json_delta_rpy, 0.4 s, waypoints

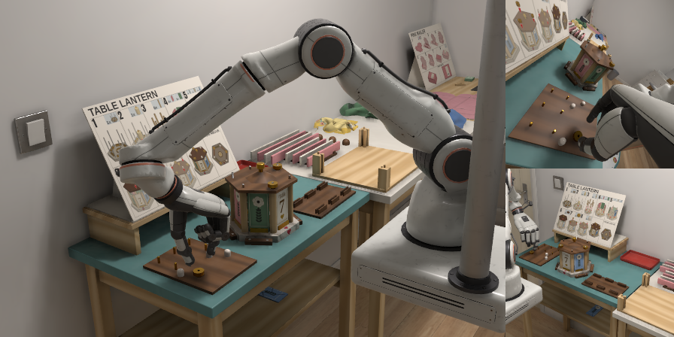R 504 296 67, -1 -2 -100, -18 -98 2, 21, tips 21 36 177, 22 96 178, 9 62 105, -14 57 94, -30 55 84. Base. Camera -338 1160 720, 58 -73 -35, -79 -61 -3

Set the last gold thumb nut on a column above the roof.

{"arm": {"position": {"x": 1.9, "y": 8.0, "z": -21.7}, "rotation": {"roll": 0.7, "pitch": 0.0, "yaw": 0.8}, "thumb": {"thumb_x": 0.4, "thumb_y": 0.4, "thumb_z": 0.1}, "index": {"index_x": -0.2, "index_y": 0.4, "index_z": 0.0}, "middle": {"middle_x": -0.1, "middle_y": -0.1, "middle_z": 0.0}, "ring": {"ring_x": -0.8, "ring_y": 0.6, "ring_z": -0.9}, "little": {"little_x": 0.2, "little_y": 0.2, "little_z": -0.2}}}
